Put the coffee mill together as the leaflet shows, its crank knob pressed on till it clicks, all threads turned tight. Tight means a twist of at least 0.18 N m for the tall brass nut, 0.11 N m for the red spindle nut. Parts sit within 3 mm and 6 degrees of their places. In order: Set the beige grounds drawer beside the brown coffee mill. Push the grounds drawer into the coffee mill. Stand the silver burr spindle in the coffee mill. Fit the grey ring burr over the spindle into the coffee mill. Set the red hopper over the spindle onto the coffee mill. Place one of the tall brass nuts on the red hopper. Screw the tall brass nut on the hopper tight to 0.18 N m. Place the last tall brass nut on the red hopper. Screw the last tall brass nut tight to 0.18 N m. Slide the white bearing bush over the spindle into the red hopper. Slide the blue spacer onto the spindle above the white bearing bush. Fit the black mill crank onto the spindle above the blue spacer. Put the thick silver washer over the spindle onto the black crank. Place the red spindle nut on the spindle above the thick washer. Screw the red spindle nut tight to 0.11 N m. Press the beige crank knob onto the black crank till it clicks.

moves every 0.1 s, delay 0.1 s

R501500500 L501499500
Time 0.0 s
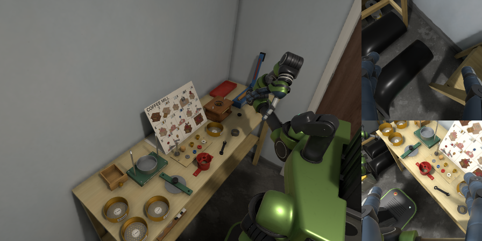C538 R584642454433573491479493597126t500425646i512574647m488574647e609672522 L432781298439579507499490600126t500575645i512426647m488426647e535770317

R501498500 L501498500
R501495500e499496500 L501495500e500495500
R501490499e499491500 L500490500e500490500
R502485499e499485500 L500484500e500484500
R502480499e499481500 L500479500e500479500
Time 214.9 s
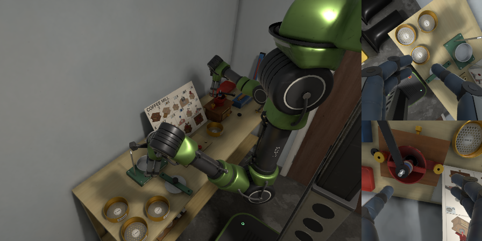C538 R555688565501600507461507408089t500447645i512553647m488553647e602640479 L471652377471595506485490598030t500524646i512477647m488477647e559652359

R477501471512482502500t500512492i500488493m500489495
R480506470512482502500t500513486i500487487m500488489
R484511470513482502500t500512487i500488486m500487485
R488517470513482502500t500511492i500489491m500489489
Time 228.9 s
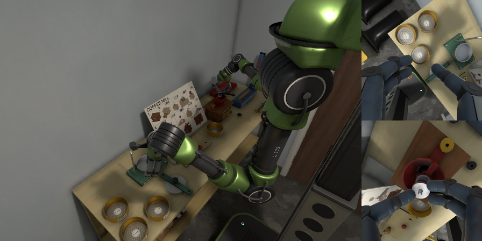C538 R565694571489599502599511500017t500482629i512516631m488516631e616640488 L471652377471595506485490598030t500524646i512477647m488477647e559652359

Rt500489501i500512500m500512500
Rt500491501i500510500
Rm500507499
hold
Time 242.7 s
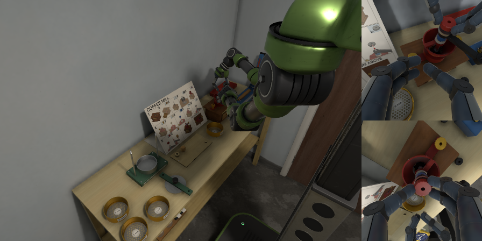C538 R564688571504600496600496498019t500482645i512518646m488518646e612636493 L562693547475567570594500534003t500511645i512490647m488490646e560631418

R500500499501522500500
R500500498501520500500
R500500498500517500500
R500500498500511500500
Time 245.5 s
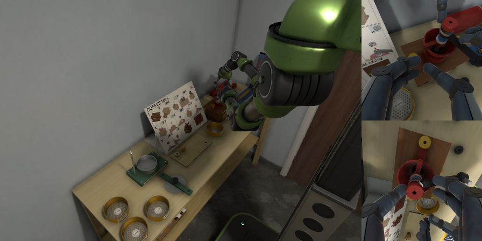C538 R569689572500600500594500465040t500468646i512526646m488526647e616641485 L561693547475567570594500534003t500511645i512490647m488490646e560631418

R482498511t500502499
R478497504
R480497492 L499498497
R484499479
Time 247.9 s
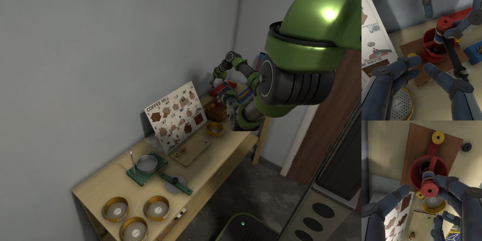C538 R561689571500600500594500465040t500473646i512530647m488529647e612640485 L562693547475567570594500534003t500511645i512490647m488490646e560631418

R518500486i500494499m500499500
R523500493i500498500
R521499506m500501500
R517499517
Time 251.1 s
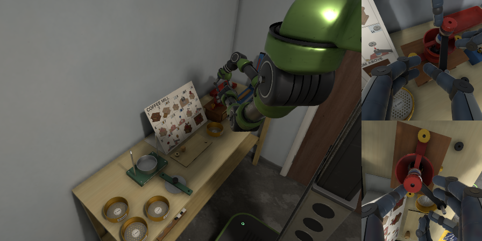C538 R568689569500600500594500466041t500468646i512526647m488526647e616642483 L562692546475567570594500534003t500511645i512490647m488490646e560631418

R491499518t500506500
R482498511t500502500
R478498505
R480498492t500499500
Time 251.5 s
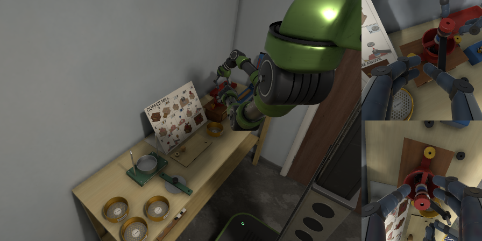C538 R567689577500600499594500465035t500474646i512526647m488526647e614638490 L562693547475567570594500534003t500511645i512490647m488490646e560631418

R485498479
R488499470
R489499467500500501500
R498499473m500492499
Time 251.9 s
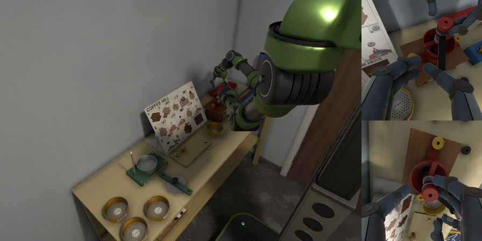C538 R561689573500600500594500465039t500473646i512526647m488532648e612639487 L562693547475567570594500534003t500511645i512490647m488490646e560631418

R508499479
R518500487i500494499m500499500
R523500494i500498499
R521499506m500501500
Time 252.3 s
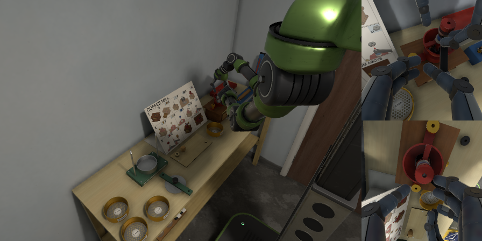C538 R562689565500600500594500466036t500473646i512526647m488525647e615643481 L562693546475567570594500534003t500511645i512490647m488490646e560631418

R516499517
R512499525
R510499528
R502499524t500506499
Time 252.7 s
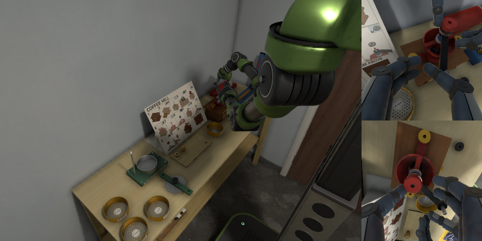C538 R568689570499600500594501466041t500468647i512525646m488526647e616642483 L562693546475567570594500534003t500511645i512490647m488490646e560631418

R491499517t500506499
R482498511t500502499
R479498504
R480498492t500499500
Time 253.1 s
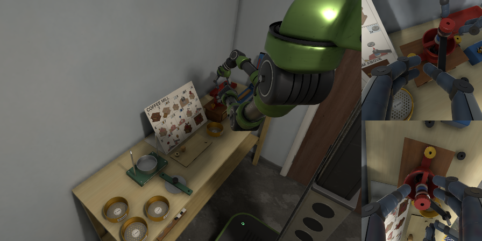C538 R567690577500600499594500465035t500474645i512526646m488526647e614638490 L562693547475567570594500534003t500511645i512490647m488490646e560631418

R485499479
R488499470
R489499467m500493499
R498498473m500492498
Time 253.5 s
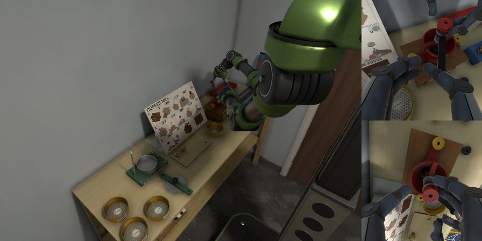C538 R561689573500600500594500466039t500473645i512526646m488532648e612639487 L562693547475567570594500534003t500511645i512490647m488490646e560631418

R508499479m500496499
R518500486i500494499m500499500
R523500493i500498500
R520499506m500501500
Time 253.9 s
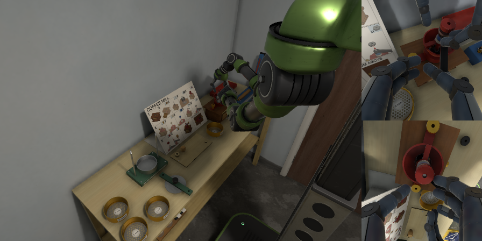C538 R563689565500600500594500466035t500473645i512526646m488525646e615643481 L562693546475567570594500534003t500511645i512490647m488490646e560631418

R516499517m500501500
R512499525
R511499528
R503499524t500506499
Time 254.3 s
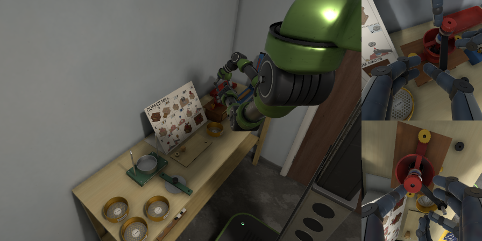C538 R568689569499600500594501466041t500468646i512526646m488526646e616642483 L562693546475567570594500534003t500511645i512490647m488490646e560631418

R491499518t500506499
R482498511t500502500
R478498505
R480498491t500499500
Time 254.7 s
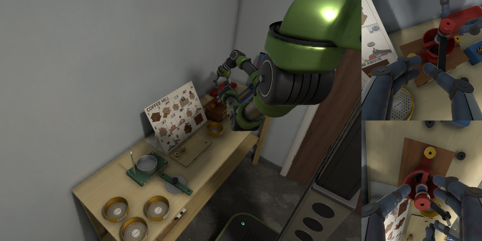C538 R567690578500600499594500465035t500474645i512526646m488526646e614638490 L562693547475567570594500534003t500511645i512490647m488490646e560631418

R484499479
R488499470
R489499467m500493499
R499499473m500491499
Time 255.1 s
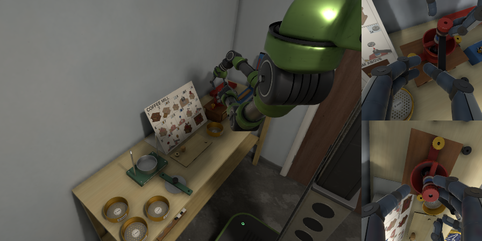C538 R561689573500600500594500466039t500473645i512526646m488533647e612639487 L562693547475567570594500534003t500511645i512490647m488490646e560631418

R507499480m500496499
R513499499i500494499m500499500
R513499514m500501500
R508499517i500499500
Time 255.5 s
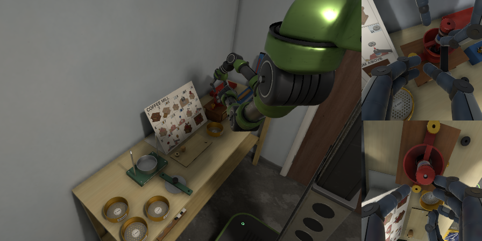C538 R562689566500600500594500466036t500473645i512527647m488525646e614642482 L562693546475567570594500534003t500511645i512490647m488490646e560631418

hold
hold
hold
hold
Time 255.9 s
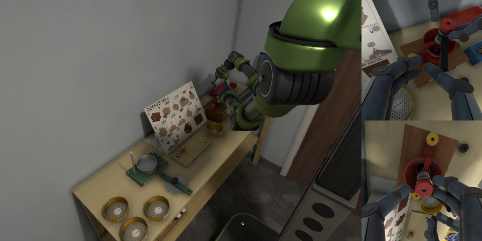C538 R564689571500600500594500465036t500473645i512526647m488526646e614640485 L562693547475567570594500534003t500511645i512490647m488490646e560631418

hold
hold
R506500487
R512500478
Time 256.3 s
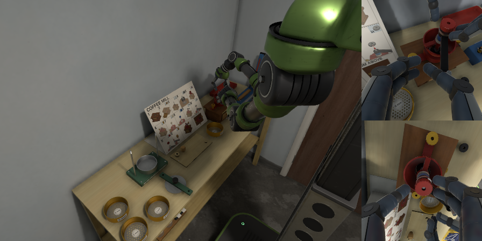C538 R564689571500600500594500466036t500473645i512526647m488526646e614640485 L562693547475567570594500534003t500511645i512490647m488490646e560631418

R514500487
R513498506
R511498521
R510499527
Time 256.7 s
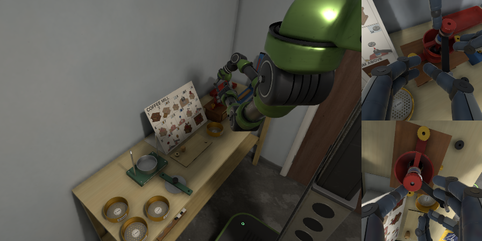C538 R568689567499600500594501466039t500469646i512526647m488526646e616643481 L562693546475567570594500534003t500511645i512490647m488490646e560631418

R503499525t500507499
R492499519t500508499
R482498512t500503500
R478498505t500499500
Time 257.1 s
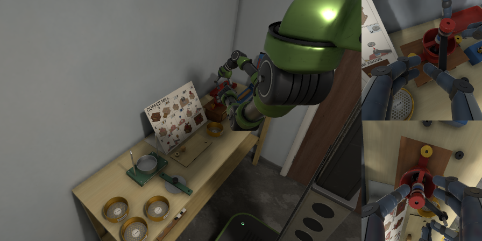C538 R569690576500600499594500466035t500473645i512526647m488526646e615639489 L562693547475567570594500534003t500511645i512490647m488490646e560631418

R480498491t500498500
R484499479
R488499470
R490499467
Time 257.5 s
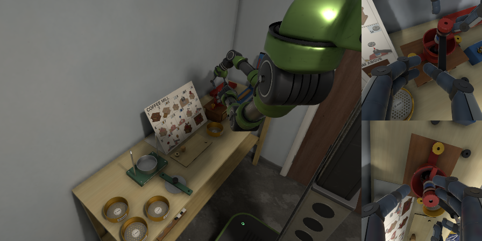C538 R562689576500600500594500466039t500473645i512526647m488531647e612638490 L562693547475567570594500534003t500511645i512490647m488490646e560631418

R499499473m500492499
R508499479m500496500
R518499487i500495499m500499500
R523499494
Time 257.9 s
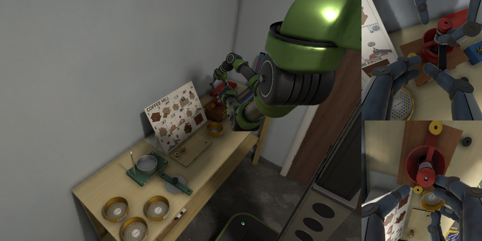C538 R561689566500600500594500466037t500473645i512527647m488526646e614642482 L562693547475567570594500534003t500511645i512490647m488490646e560631418

R520499506i500499500
R516500517
R512499525i500501500
R511499528t500503500
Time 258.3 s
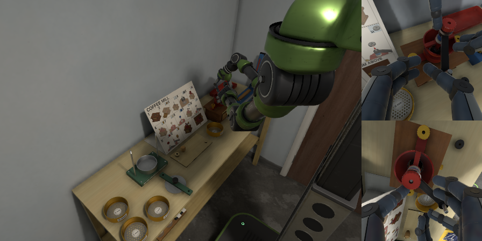C538 R567690567499600500594501466038t500470646i512525647m488526646e616643481 L562693547475567570594500534003t500511645i512490647m488490646e560631418

R502500524t500507499
R491499517t500507499
R482498511t500502500
R478498505t500499500
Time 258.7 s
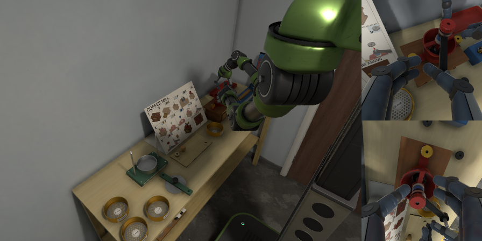C538 R569690576500600499594500466035t500474645i512526647m488526646e615639489 L562693547475567570594500534003t500511645i512490647m488490646e560631418

R480498492
R485499479
R488499470
R489499466m500494499
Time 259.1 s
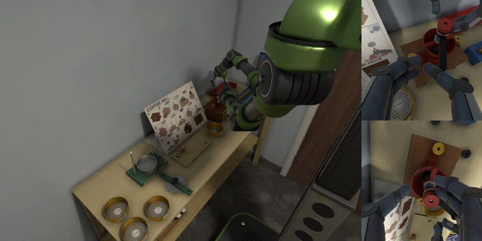C538 R562690576500600500594500466039t500473645i512526647m488531647e612638490 L562693547475567570594500534003t500511645i512490647m488490646e560631418

R498498473m500492499
R508499479i500496499
R518500487i500494499m500499500
R523500493i500497500m500501500
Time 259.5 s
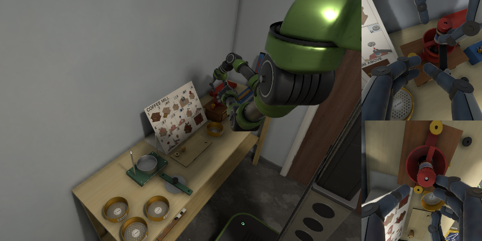C538 R561689566500600500594500466037t500473645i512528647m488525646e614642482 L562693547475567570594500534003t500511645i512490647m488490646e560631418

R521499505i500499500
R517499517
R513499525
R510499528t500503500
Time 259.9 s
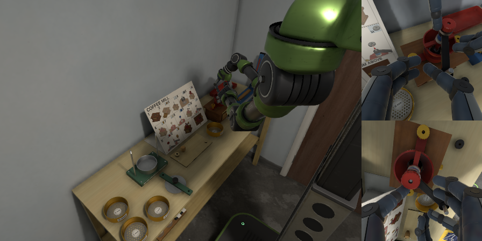C538 R567690567499600500594501466038t500470646i512526646m488526646e616643481 L562693547475567570594500534003t500511645i512490647m488490646e560631418

R502499524t500507499
R491499518t500507499
R482498511t500502500
R478498505
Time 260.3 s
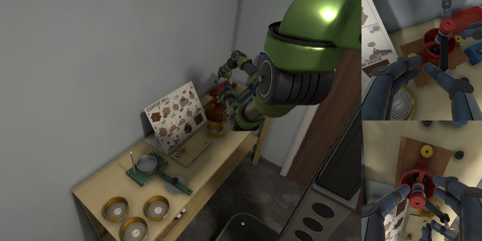C538 R569690576500600499594500466035t500473645i512526646m488526646e615639489 L562693547475567570594500534003t500511645i512490647m488490646e560631418

R480498492t500499500
R485499479
R488499470
R489499467m500494499
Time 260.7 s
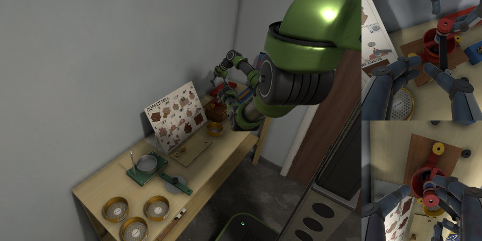C538 R562690576500600500594500466038t500473645i512526646m488531647e612638490 L562693547475567570594500534003t500511645i512490647m488490646e560631418

R499498473m500492499
R507499480
R513500499i500494499m500499500
R513500514i500498500m500501500
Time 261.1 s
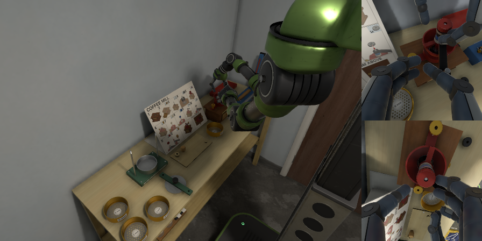C538 R561690567500600500594500466036t500473645i512528647m488525646e614642482 L562693547475567570594500534003t500511645i512490647m488490646e560631418

R508499517
hold
hold
hold
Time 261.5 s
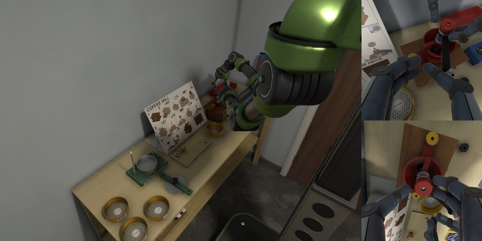C538 R564690571500600500594500466036t500473645i512526647m488526646e614640485 L562693547475567570594500534003t500511645i512490647m488490646e560631418

hold
hold
hold
R501499499500495500500
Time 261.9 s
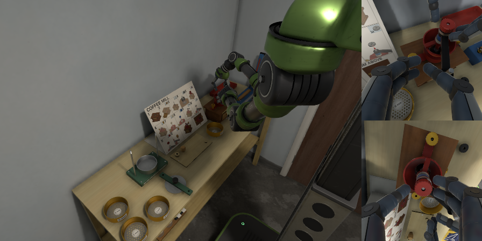C538 R564690571500600500594500466036t500473645i512526647m488526646e614640485 L562693547475567570594500534003t500511645i512490647m488490646e560631418

R501499499500489500500
R500499498501483500500
R500499498501481500500
R500498498500480500500
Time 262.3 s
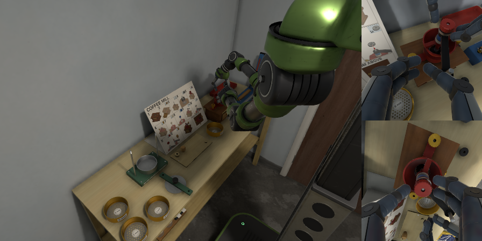C538 R564690571500600500597500476036t500473645i512526647m488526646e614640486 L562693547475567570594500534003t500511645i512490647m488490646e560631418

R500498499500480500500
R500499498500480500500
R500499498500480500500
R500498498500482500500
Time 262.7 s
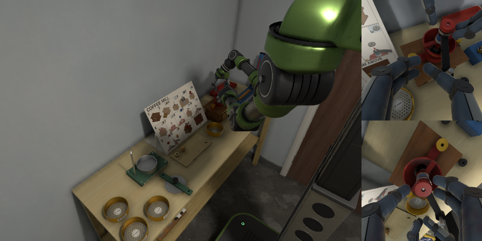C538 R564690571500600500600500501036t500473645i512526647m488526646e613638490 L562693547475567570594500534003t500511645i512490647m488490646e560631418

R500498498500485500500
R500498498500491500500
hold
hold
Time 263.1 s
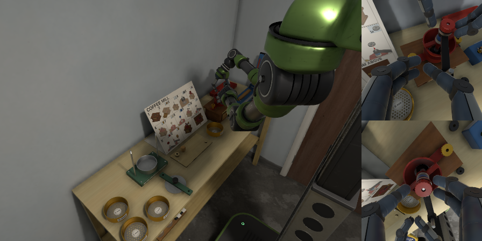C538 R564690571500600500598500519036t500473645i512526647m488526646e613636493 L562693547475567570594500534003t500511645i512490647m488490646e560631418

hold
Rt500508500i500491500m500492500
Rt500512500i500488500m500488500
Rt500512500i500488500m500488500
Rt500503499i500497499m500498499
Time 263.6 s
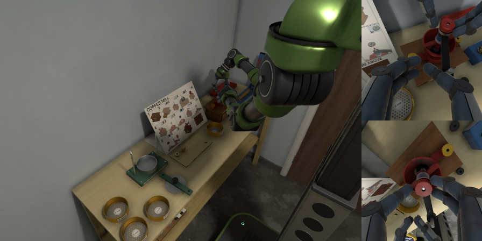C538 R564690571500600500598500520024t500479645i512520647m488520647e612636493 L562693547475567570594500534003t500511645i512490647m488490646e560631418

Rt500513494i500490495m500491496
Rt500524487i500481491m500482492
R500499499t500528484i500477489m500477490
hold
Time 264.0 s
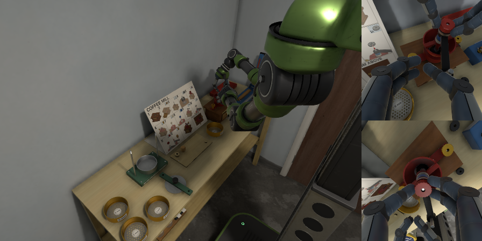C538 R564690571500600500598500520018t500483644i512518646m488518646e612636493 L562693547475567570594500534003t500511645i512490647m488490646e560631418

Rt500526486i500475489m500476489
hold
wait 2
R500498498500503500500
R500498498500509500500
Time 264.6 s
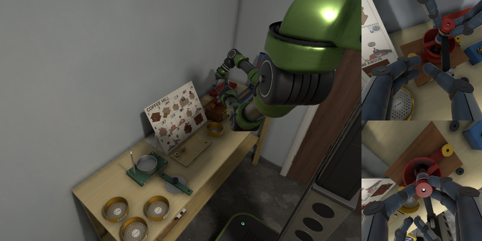C538 R564690571500600500598500520017t500484644i512518646m488518646e612635493 L562693547475567570594500534003t500511645i512490647m488490646e560631418

R500498498500514500500
R500498499500517501500
R500498499500518501500
R500498498500518501500
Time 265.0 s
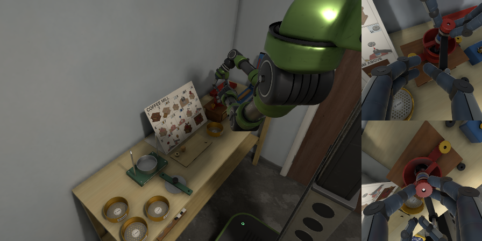C538 R564690571500600500600500506017t500484644i512518646m488518646e613637491 L562693547475567570594500534003t500511645i512490647m488490646e560631418

R500498498501518500500
R500498498501518500500 Lt500501500
R500498498500518500500
R500498498500518501500
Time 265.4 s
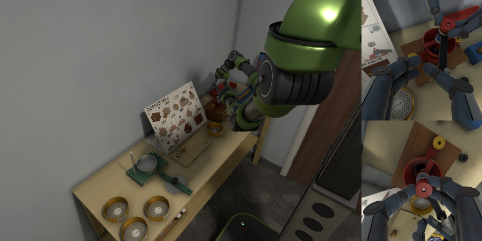C538 R564690571500600500599500484017t500484644i512518646m488518646e614639488 L562693547475567570594500534003t500510645i512490647m488490646e560631418

R500498498500518501500
R500498498501518500500 Lt500502501
R500498498500518500500
R500498498500518500500
